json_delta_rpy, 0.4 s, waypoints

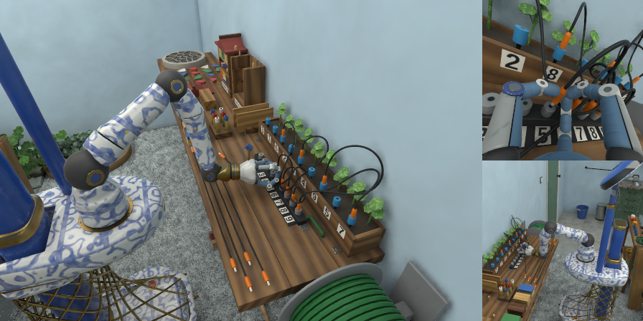R 653 2 77, 96 -26 -7, -26 -97 -2, 7, tips 0 -13 130, 8 9 130, -4 9 130. Base. Camera 278 -726 750, 24 76 -61, 95 -32 -3

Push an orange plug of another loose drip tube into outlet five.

{"arm": {"position": {"x": 1.5, "y": -2.1, "z": -9.0}, "rotation": {"roll": 0.9, "pitch": 0.5, "yaw": 0.0}, "grip": 0.12, "thumb": {"thumb_x": 0.0, "thumb_y": 22.3, "thumb_z": -17.5}, "index": {"index_x": -25.0, "index_y": -18.0, "index_z": -29.0}, "middle": {"middle_x": 22.0, "middle_y": -19.0, "middle_z": -29.0}}, "base": {"forward": 0.1, "left": -0.2, "turn_left": 0.0}}
